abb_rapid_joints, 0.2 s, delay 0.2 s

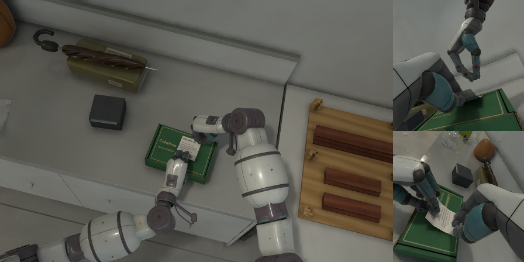R joints 58 37 -47 82 84 -75 -51, 723 -167 149, 0 -1 -100, 19 98 -1, 0, tips 21 50 153, 30 64 154, 6 63 154. L joints 23 7 -55 97 -68 -63 88, 652 -126 118, 80 -2 -61, -60 -19 -78, 0, tips 21 -50 152, 25 -65 155, 8 -56 78. Torso joints 560. Base. Camera 178 -191 1342, 43 4 -90, 29 -95 9
T_ROB_R: MoveAbsJ [57.6,36.8,-46.9,81.8,83.8,-74.6,-51.1], vmax, fine, tool0;
T_ROB_R: g_MoveTo 0.0;
T_ROB_R: Set_thumb [20.7,49.9,152.5];
T_ROB_R: Set_index [30.5,64.4,154.4];
T_ROB_R: Set_middle [6.0,63.1,154.3];
T_ROB_L: MoveAbsJ [23.4,6.6,-54.7,97.4,-67.8,-62.7,87.5], vmax, fine, tool0;
T_ROB_L: g_MoveTo 0.0;
T_ROB_L: Set_thumb [21.4,-49.5,152.4];
T_ROB_L: Set_index [24.9,-65.2,154.9];
T_ROB_L: Set_middle [8.5,-55.8,78.2];
Set_torso [559.6];
Set_base [0.0,0.0,0.0];

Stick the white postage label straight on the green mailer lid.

T_ROB_R: MoveAbsJ [55.3,32.8,-48.5,79.2,80.5,-70.8,-51.7], vmax, fine, tool0;
T_ROB_R: Set_thumb [21.6,52.5,152.4];
T_ROB_R: Set_index [30.0,61.4,153.5];
T_ROB_R: Set_middle [6.0,63.5,154.6];
T_ROB_L: MoveAbsJ [23.5,6.5,-54.7,97.4,-67.8,-62.7,87.5], vmax, fine, tool0;
T_ROB_L: Set_thumb [22.5,-56.0,150.3];
T_ROB_L: Set_index [26.3,-56.4,151.0];
T_ROB_L: Set_middle [8.5,-55.8,78.1];
Set_base [0.0,-0.1,0.0];
